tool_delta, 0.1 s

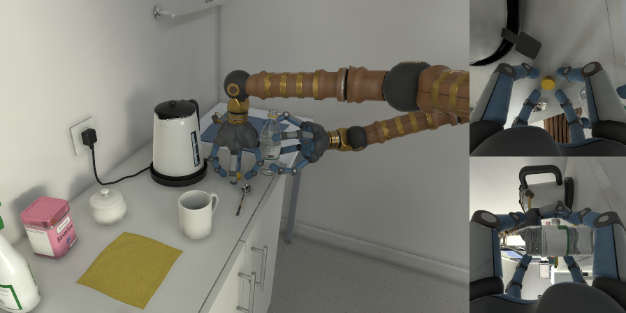R 128 519 947, -98 0 -19, 13 71 -69, 119, tips 0 -70 179, 69 0 179, 0 69 179, -69 0 179. L 19 601 908, 0 100 -1, 12 1 99, 55, tips 0 38 177, 36 0 177, 0 -36 177, -36 0 177. Camera 619, 1 51 86, 100 -3 0

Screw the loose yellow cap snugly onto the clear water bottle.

R500500500500500500503t500499500i502500500m500502500r498500500 L500500500500500500499t500498500i497500500m500503500r503500500
